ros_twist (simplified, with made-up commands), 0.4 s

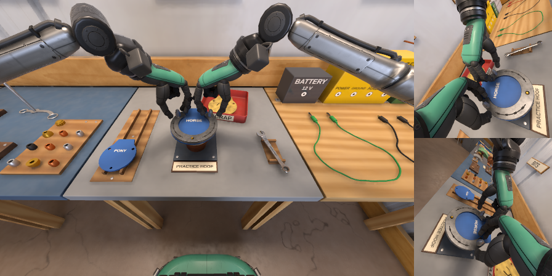R 506 -13 138, 0 1 -100, 30 96 1, 30, tips 15 24 124, 24 69 126, 7 69 125, -10 40 65, -21 39 59. L 508 84 137, 1 0 -100, -67 75 -1, 30, tips 15 -24 124, 24 -70 126, 6 -69 126, -10 -40 65, -22 -40 58. Base. Head 0 34. Camera 183 0 372, 68 0 -73, 0 -100 0

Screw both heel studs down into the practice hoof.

right_twist: {linear: {x: -0.001, y: 0.000, z: 0.020}, angular: {x: 0.00, y: 0.00, z: 0.00}}
right_gripper: {position: 0.030}
right_thumb: {thumb_x: 0.000, thumb_y: 0.000, thumb_z: 0.000}
right_index: {index_x: 0.000, index_y: 0.000, index_z: 0.000}
right_middle: {middle_x: 0.000, middle_y: 0.000, middle_z: 0.000}
right_ring: {ring_x: 0.000, ring_y: 0.000, ring_z: 0.004}
right_little: {little_x: 0.000, little_y: 0.000, little_z: 0.000}
left_twist: {linear: {x: -0.002, y: 0.000, z: 0.020}, angular: {x: 0.00, y: 0.00, z: 0.00}}
left_gripper: {position: 0.030}
left_thumb: {thumb_x: 0.000, thumb_y: 0.000, thumb_z: 0.000}
left_index: {index_x: 0.000, index_y: 0.000, index_z: 0.000}
left_middle: {middle_x: 0.000, middle_y: 0.000, middle_z: 0.000}
left_ring: {ring_x: 0.000, ring_y: 0.000, ring_z: 0.000}
left_little: {little_x: 0.002, little_y: 0.004, little_z: 0.005}
cmd_vel: {linear: {x: 0.000, y: 0.000}, angular: {z: 0.000}}
head: {pan: 0.00, tilt: 0.00}
